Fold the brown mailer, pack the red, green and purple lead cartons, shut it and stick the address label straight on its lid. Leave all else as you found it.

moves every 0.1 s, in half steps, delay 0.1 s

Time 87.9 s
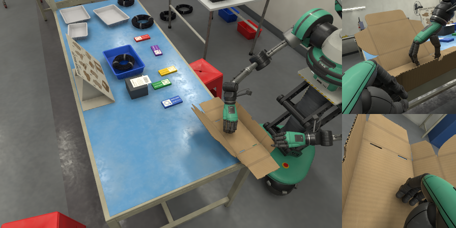C549 R583754450499600500506500400056t512511624i521583625m504582625r488584621l473586609e632709537 L636748424452577542588540525000t516462624i521449626m504450626r488448621l473414609e763718421

L508502466524478477500
L507500468520480479500t500496500
L502500480513488487500t501495498i500504498m500501499l500502501
Lt502485494i499509496m500503498l500503501
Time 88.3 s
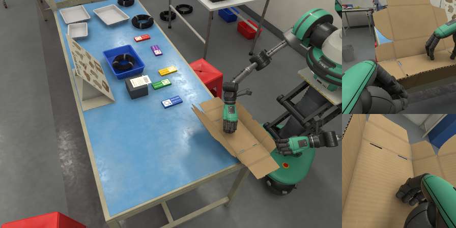C549 R583754450499600500506500400056t512511624i521583625m504582625r488584621l473586609e632709537 L639748418457577547587522543000t515460625i521448626m504450626r487449622l472416609e762721427

L497502499t502485494i499510496m500504498l500502500
Lt501492497i499506498m500502499l500499500
L491502499t501498500i500503499m501500500l500499500
L468502487501502497500t500499499i500503499m500499500
L443502479l500499500
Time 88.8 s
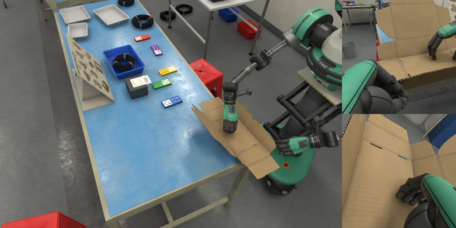C549 R583754450499600500506500400056t512511624i521583625m504582625r488584621l473586609e632709537 L639748417457577548587521544000t515457624i521449626m504451625r487449622l472417609e761721427

L423502477502502493500i500502499l500499500
L415502484505500488500
L412500501506500481500i500502499
L418500518503500476500l500499500
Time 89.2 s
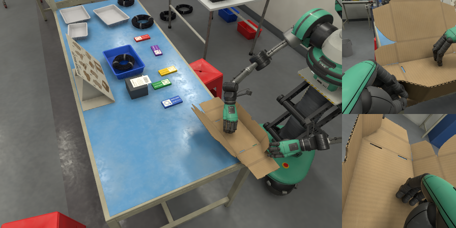C549 R583754450499600500506500400056t512511624i521583625m504582625r488584621l473586609e632709537 L627748414461577549588517543000t514459623i521449625m504451625r487449622l472416609e746726421

L433500539495498472500m500501500
L450500552488498470500
L469500559484500470500
L483500558480502471500
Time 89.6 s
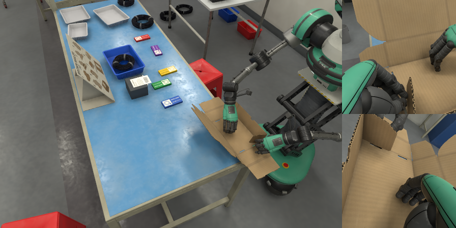C549 R583754450499600500506500400056t512511624i521583625m504582625r488584621l473586609e632709537 L612748420477584548590500544000t514459623i521449625m504451625r487449622l472415609e727728420

L496504560478502471500
L505506553481502473500
L504504532488502483500
L496500501494502496500
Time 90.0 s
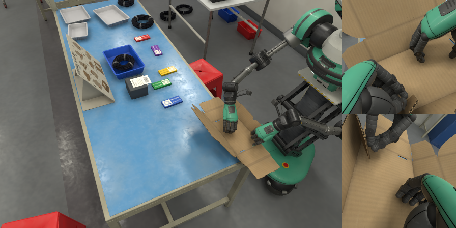C549 R583754450499600500506500400056t512511624i521583625m504582625r488584621l473586609e632709537 L611748432495593536589488544000t514459623i521449625m504451625r487449622l472415609e716728422

L485496454490502508500t501497500i499503499
L476490413485504513500
L477488390484510509500
L482488386485516499500
